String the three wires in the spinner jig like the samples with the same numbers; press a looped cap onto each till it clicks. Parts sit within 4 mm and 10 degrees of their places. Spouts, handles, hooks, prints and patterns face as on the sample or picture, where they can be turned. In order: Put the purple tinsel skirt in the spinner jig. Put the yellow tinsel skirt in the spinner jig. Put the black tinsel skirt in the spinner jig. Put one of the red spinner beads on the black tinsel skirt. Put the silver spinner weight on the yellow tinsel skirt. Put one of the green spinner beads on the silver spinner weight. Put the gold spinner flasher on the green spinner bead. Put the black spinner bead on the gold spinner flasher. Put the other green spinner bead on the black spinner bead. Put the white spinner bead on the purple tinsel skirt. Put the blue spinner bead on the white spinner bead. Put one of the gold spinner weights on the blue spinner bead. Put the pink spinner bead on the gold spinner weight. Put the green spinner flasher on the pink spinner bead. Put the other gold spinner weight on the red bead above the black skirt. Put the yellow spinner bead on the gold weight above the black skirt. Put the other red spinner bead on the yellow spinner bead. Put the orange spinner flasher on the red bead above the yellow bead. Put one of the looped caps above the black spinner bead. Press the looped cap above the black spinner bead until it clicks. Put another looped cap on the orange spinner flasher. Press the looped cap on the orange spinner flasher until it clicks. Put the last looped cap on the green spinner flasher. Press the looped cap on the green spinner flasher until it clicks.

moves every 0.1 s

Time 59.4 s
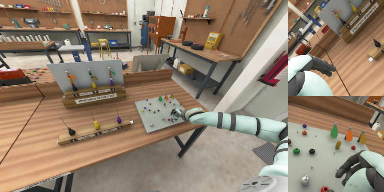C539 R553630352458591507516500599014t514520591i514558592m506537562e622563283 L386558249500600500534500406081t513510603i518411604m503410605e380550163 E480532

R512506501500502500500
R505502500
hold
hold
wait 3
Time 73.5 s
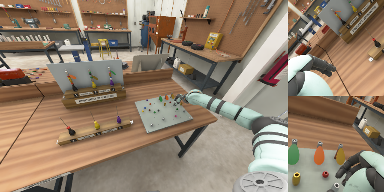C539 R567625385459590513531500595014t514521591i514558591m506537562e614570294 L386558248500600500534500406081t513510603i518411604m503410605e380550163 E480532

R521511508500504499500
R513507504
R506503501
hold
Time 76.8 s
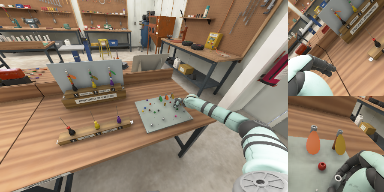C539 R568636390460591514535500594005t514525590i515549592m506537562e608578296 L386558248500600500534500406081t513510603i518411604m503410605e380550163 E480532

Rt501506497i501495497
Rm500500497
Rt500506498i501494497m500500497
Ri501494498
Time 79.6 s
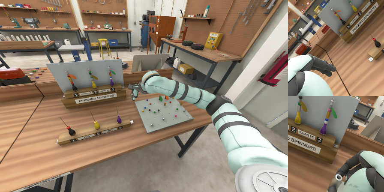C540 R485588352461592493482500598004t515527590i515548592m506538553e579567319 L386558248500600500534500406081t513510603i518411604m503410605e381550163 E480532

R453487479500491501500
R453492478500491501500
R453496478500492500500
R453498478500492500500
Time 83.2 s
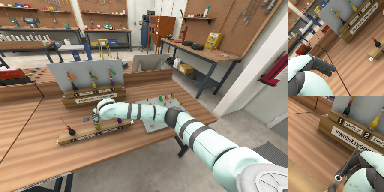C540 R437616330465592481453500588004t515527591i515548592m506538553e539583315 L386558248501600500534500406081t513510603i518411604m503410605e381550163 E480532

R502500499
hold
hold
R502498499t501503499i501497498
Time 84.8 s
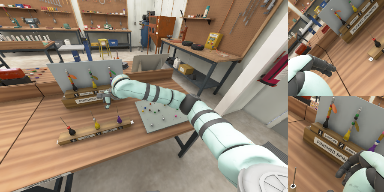C539 R456590339464592482454500589014t514520591i514558592m505537562e554569322 L386558248501600500534500406081t513510603i518411604m503410605e381550163 E480532

R549502518499502500500
R549512518500502500500
R547517518500502500500
R545521518500502500500
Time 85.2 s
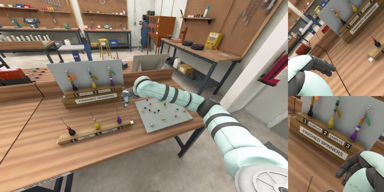C539 R477596347463591483457500590014t514520591i514558592m505537562e573572319 L386558248501600500534500406081t513510603i518411604m503410605e381550163 E480532

R544524518500502500500
R543526518499502500500
R543525517500502500500
R543525517500502500500
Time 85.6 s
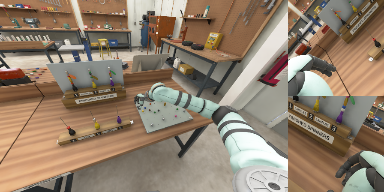C539 R496608355462591484460500592014t514520591i514558592m505537562e589575312 L386558248501600500534500406081t513510603i518411604m503410605e381550163 E480532

R543525517500503500500
R544526517
R543525517500502501500
R542525517500502501500
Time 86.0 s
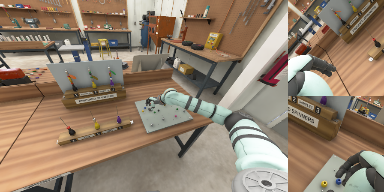C539 R515620363461591484463500593014t514520591i514558592m505537562e599577305 L386558248501600500534500406081t513510603i518411604m503410605e381550163 E480532

R541524516500502500500
R536521514500502500500
R529517512500502500500
R520512508
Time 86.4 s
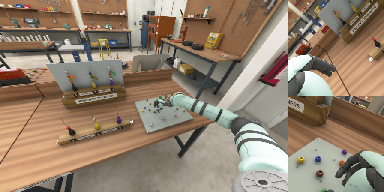C539 R529629370460591485465500594014t514520591i514558592m505537562e604579300 L386558248500600500534500406081t513510603i518411604m503410605e380550163 E480532

R512507504
R506502501
hold
R500499500500501500500
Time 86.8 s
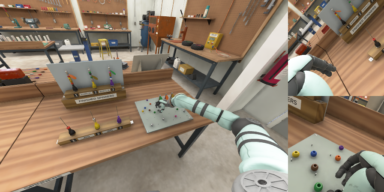C539 R532631371460591485466500594014t514520591i514558592m505537562e604579300 L386558248500600500534500406081t513510603i518411604m503410605e380550163 E480532

hold
R500498499
R500498498
R496501497
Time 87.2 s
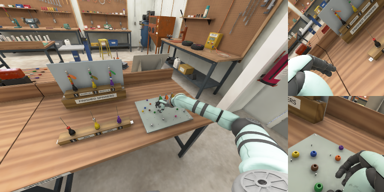C539 R531631370460591486466500594014t514520591i514558592m505537562e604579300 L386558248500600500534500406081t513510603i518411604m503410605e380550163 E480532

R492504496
R489508495
R489512495
R493512496
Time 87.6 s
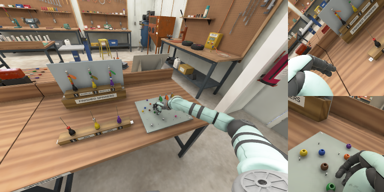C539 R527636369460591485466500594014t514520591i514558592m505537562e602582300 L386558248500600500534500406081t513510603i518411604m503410605e381550163 E480532

R498509498
R501504499
hold
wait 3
R500499499
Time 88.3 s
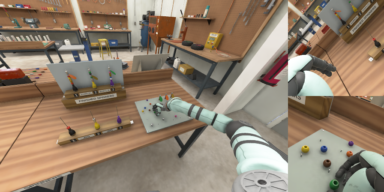C539 R526638369460591486466500594014t514520591i514558592m505537562e601584300 L386558248500600500534500406081t513510603i518411604m503410605e381550163 E480532

R499499499
hold
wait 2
R501499500t500505500i500495500
R502499500
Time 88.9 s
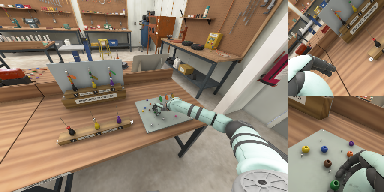C539 R526638369460591485466500594013t514521591i514557592m505537562e601584300 L386558248500600500534500406081t513510603i518411604m503410605e380550163 E480532

Ri500495500
Rt500502500i500495500
Ri500495500
Rt500502500i501495500
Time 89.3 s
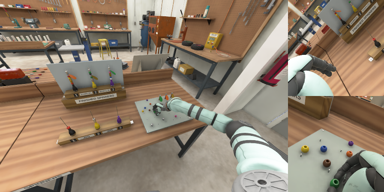C539 R527638369460591486466500594006t514525591i515551592m505536562e601584300 L386558248500600500534500406081t513510603i518411604m503410605e380550163 E480532

Rt500499499i500499499
Rt500501498i500498498m500500499
Rt500501499m500500497
Ri500498499
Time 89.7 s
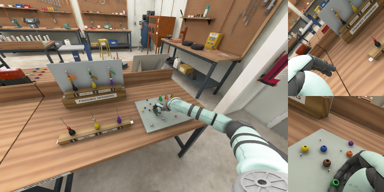C539 R527638369460591485466500594005t514525590i515550591m505536561e601584300 L386558248500600500534500406081t513510603i518411604m503410605e380550163 E480532

Rm500500497
Rt500501500
hold
Rt500502500
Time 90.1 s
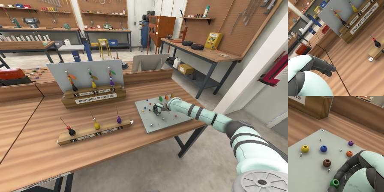C539 R527638369460591486466500594005t514525590i515550591m505536558e601584300 L386558248500600500534500406081t513510603i518411604m503410605e380550163 E480532

R500497499
R500492499
R501485499
R500476499
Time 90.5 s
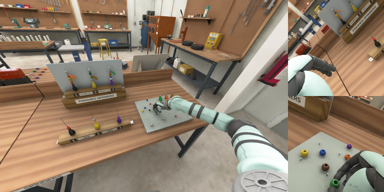C539 R527634369460591486466500594005t514525591i515550591m505536558e602582300 L386558248500600500534500406081t513510603i518411604m503410605e380550163 E480532

R497467498
R488462494500499500500
R478461490500498500500
R469465486
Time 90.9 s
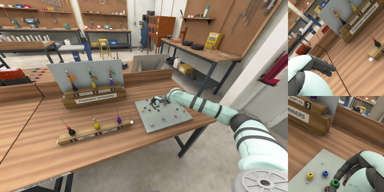C539 R519618366461591485465500594005t514525591i515550591m505536558e603576303 L386558248500600500534500406081t513510603i518411604m503410605e380550163 E480532

R463469483500498500500
R461470482
R461470483499498501500
R462470483499498501500t501503499i501497500m500500499
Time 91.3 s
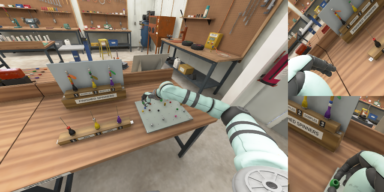C539 R502605358461590484463501593005t514525591i515550591m505536558e596573309 L386558248500600500534500406081t513510603i518411604m503410605e381550163 E480532

R462471482500498501500t501503498
R462470482500497501500m500501498
R462471482i500496499
R460474482500498501500t500503499i500496498
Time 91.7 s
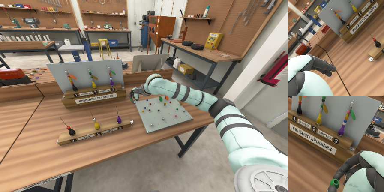C539 R485593351461590482460500592005t515526590i515550592m505537556e584569316 L386558248500600500534500406081t513510603i518411604m503410605e381550163 E480532

R458479481500498501500
R456486481500498500500
R455492480500498500500
R455497479500498501500
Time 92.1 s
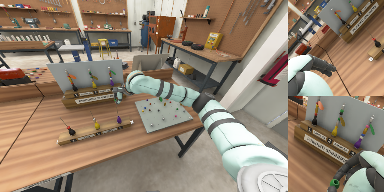C539 R464588342461590481457501590005t515526590i515550592m505537556e567567321 L386558248500600500534500406081t513510603i518411604m503410605e381550163 E480532

R455500479500498501500t500502500
R456501480500498501500t500503499
R458501481
R464503483501499501500
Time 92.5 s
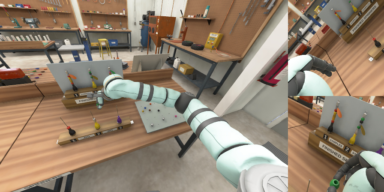C539 R445589333461590480455501589005t515526590i515550592m505537556e548567322 L386558248500600500534500406081t513510603i518411604m503410605e381550163 E480532

R472505486
R482505491500499501500
R491505495
R497503497t500502500i500497499
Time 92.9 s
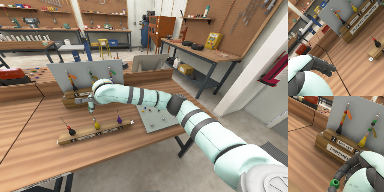C539 R437592330461590479454500589005t515526590i515550592m505537556e539568320 L386558248500600500534500406081t513510603i518411604m503410605e381550163 E480532

Rm500499501
hold
hold
hold
hold
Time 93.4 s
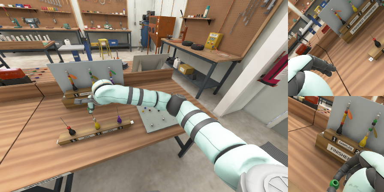C539 R437592330461590480454500589005t515525591i515549592m505536557e539569320 L386558248501600500534500406081t513510603i518411604m503410605e381550163 E480532

R503498500
hold
hold
hold
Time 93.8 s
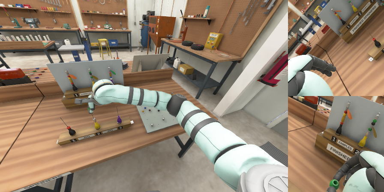C539 R437592330461590480454500589005t515525591i515549592m505536557e539569320 L386558248501600500534500406081t513510603i518411604m503410605e381550163 E480532

R501502500
R501506500
R501506500
R501506499
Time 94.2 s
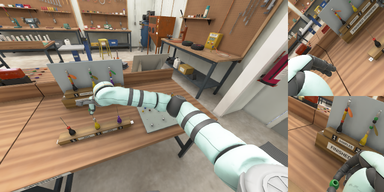C539 R437595330461590480454500589005t515525591i515549592m505536557e539570320 L386558248501600500534500406081t513510603i518411604m503410605e381550163 E480532

R501512499
R501518499
R502523499
R502526500
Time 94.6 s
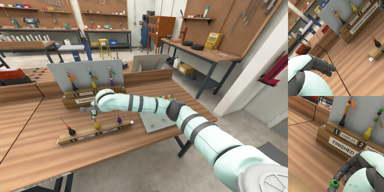C539 R437605330461590479454500589005t515525591i515549592m505536557e540575318 L386558248501600500534500406081t513510603i518411604m503410605e381550163 E480532

R501521500
R501513499
R502506499
hold
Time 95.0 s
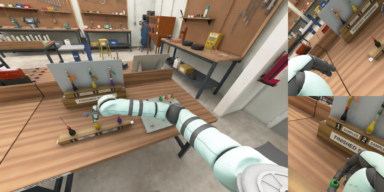C539 R437610330461590480454500589005t515525591i515549592m505536557e540579317 L386558248501600500534500406081t513510603i518411604m503410605e381550163 E480532

R501498499
hold
hold
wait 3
Rt500502499i500499499
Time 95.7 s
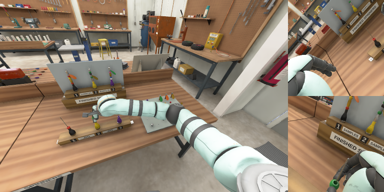C539 R437610330461590480454500589005t515525591i515549592m505536557e540579317 L386558248501600500534500406081t513510603i518411604m503410605e381550163 E480532

R501497500t500501500i500499500
Rt500499500i500501500
R502496499t500498500i500502500
R504493500t500497500i500502500
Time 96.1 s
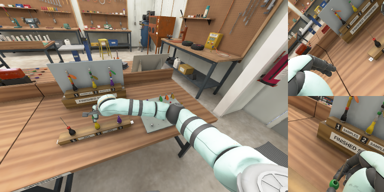C539 R437609330461590479454500589007t515524591i515551592m505536557e540579317 L386558248501600500534500406081t513510603i518411604m503410605e381550163 E480532

R507488502t500497500i500503500
R511479505t499496500i499507500m500500502
R515470507t499498500i499506499m500500504
R522465511500501500500m500500504
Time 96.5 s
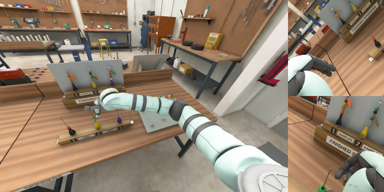C539 R441601333461590480454500589014t514520591i514557592m505536559e544575319 L386558248501600500534500406081t513510603i518411604m503410605e381550163 E480532

R530464516500504500500m500500503
R537474522500508499500t500501500m500500502
R542485526500511499500
R544494528500512500500
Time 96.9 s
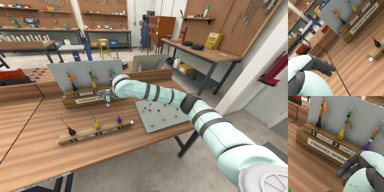C539 R456590342459590484464500593014t514520591i514558592m505536562e556568322 L386558248501600500534500406081t513510603i518411604m503410605e381550163 E480532

R544498528500513500500
R544501528500514499500
R544503527500513499500
R544505526500513500500
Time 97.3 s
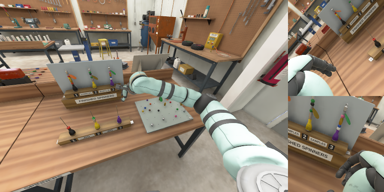C539 R475591355457590493483500599014t514521591i514558592m505536562e570567321 L386558248501600500534500406081t513510603i518411604m503410605e381550163 E480532

R545507526500514500500
R545509525500514499500
R545511524500513499500
R544511524500513500500
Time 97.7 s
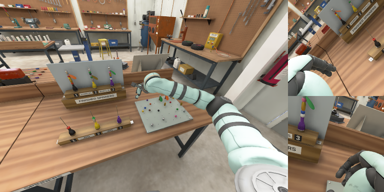C539 R495595367457590501504501600014t514521591i514558592m505536562e583568317 L386558248501600500534500406081t513510603i518411604m503410605e381550163 E480532

R544511525500514500500
R544511524500514499500e518498492
R544511524500514499500e516497493
R544511524501513500500
